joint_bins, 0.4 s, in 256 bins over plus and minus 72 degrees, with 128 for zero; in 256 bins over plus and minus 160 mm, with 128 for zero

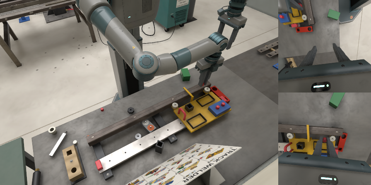R joints 66 -4 -83 84 -114 96 -87, 517 157 134, -1 -1 -100, 12 99 -1, 17. L joints 88 72 -93 134 86 -87 150, 424 362 258, 0 0 -100, -100 3 0, 69. Torso joints 830. Base. Camera 926 -448 835, -58 30 -76, 51 86 -5

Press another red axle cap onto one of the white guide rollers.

125 120 126 113 124 122 121 0 128 128 128 128 128 128 128 137 127 128 128 128
